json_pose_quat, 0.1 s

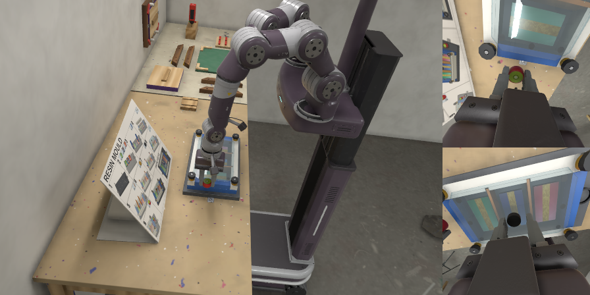R 362 121 102, 0 -1 -100, 0 -100 1, 41. L 380 294 91, 1 0 -100, -100 0 -1, 30. Base. Camera 376 1143 922, -3 -78 -62, -99 -5 11
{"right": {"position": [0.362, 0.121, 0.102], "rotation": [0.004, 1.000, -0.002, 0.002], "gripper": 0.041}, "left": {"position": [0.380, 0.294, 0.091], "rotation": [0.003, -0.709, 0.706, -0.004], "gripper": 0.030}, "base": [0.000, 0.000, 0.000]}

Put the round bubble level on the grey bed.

{"right": {"position": [0.367, 0.090, 0.115], "rotation": [0.005, 1.000, -0.002, 0.002]}, "left": {"position": [0.376, 0.243, 0.118], "rotation": [0.001, -0.708, 0.706, -0.004], "gripper": 0.000}}
